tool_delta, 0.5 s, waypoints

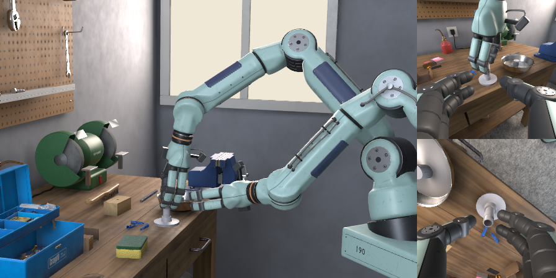R -114 498 1885, -23 97 5, 27 12 -96, 37, tips 0 -30 176, 15 29 178, -15 29 178. L -3 465 1779, -72 26 65, 67 -1 74, 48, tips 0 36 176, 15 -34 178, -15 -35 178. Camera 573, 0 17 99, 100 -2 0

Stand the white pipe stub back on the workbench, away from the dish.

R503501515499499500492t500504500i500496500m500497500 L500500500501500501501t500500500i500500500m500500500
